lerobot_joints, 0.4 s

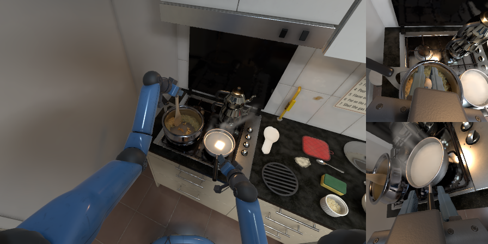R joints -1 -25 125 6 -45 37, 464 -197 200, 82 8 -57, -32 -76 -56, 42. L joints -9 43 74 21 -77 -27, 767 21 366, 54 -45 -71, -64 -77 0, 14. Torso joints 839. Base. Head 0 50. Camera 108 0 911, 64 0 -77, 0 -100 0
{"right_j1.pos": -0.5, "right_j2.pos": -24.8, "right_j3.pos": 125.0, "right_j4.pos": 5.6, "right_j5.pos": -45.4, "right_j6.pos": 36.7, "right_grip.pos": 45, "left_j1.pos": -9.4, "left_j2.pos": 42.9, "left_j3.pos": 74.3, "left_j4.pos": 21.4, "left_j5.pos": -77.5, "left_j6.pos": -27.5, "left_grip.pos": 15, "t1.pos": 839.3, "forward.pos": 0.0, "left.pos": 0.0, "turn_left.pos": 0.0, "pan.pos": 0.1, "tilt.pos": 50.0}

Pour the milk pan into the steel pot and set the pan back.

{"right_j1.pos": -0.4, "right_j2.pos": -24.8, "right_j3.pos": 125.0, "right_j4.pos": 5.7, "right_j5.pos": -45.4, "right_j6.pos": 36.6, "right_grip.pos": 45, "left_j1.pos": -7.8, "left_j2.pos": 37.2, "left_j3.pos": 84.8, "left_j4.pos": 22.1, "left_j5.pos": -82.5, "left_j6.pos": -26.9, "left_grip.pos": 0, "t1.pos": 839.3, "forward.pos": 0.0, "left.pos": 0.0, "turn_left.pos": 0.0, "pan.pos": 0.2, "tilt.pos": 49.9}
